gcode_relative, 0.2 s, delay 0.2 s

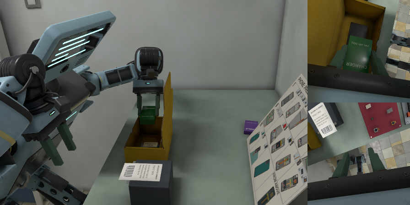R 388 -248 215, 21 9 -97, -1 -100 -9, 44. L 450 163 124, 9 -50 -86, -98 -18 0, 53. Base. Camera 778 -702 577, -30 86 -41, 95 30 -6

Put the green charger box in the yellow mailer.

T2 G91 G1 X1.4 Y0.2 Z-30.5 A0.0 B0.0 C0.0 S43.4
